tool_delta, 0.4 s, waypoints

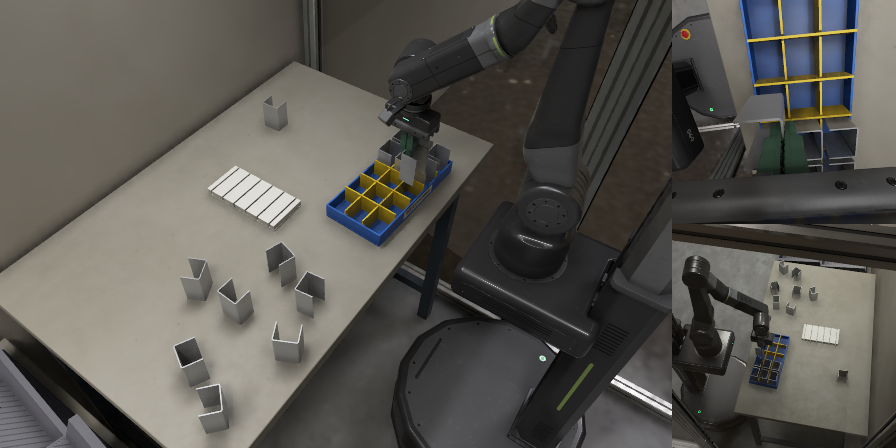R 161 812 925, 0 100 0, -78 0 63, 2. Base. Camera 960, 0 75 66, 100 0 0

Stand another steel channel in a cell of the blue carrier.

R500501557500500500498 B500500500
